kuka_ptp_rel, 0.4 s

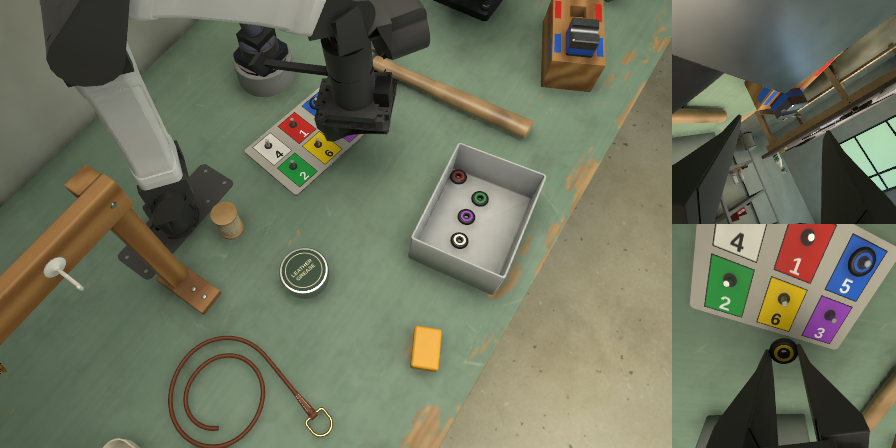R joints 54 4 113 59 89 31, 196 -71 67, 4 7 -100, -40 92 5, 25. L joints 8 -49 142 37 92 -46, 299 305 144, 76 -7 -65, 54 63 56, 75. Camera 501 -428 701, -30 33 -90, 82 57 -6

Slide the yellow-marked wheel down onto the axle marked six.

R: PTP_REL {A1 4.89, A2 0.95, A3 3.44, A4 -0.48, A5 -0.07, A6 2.94}
R: GRIP(22.5)
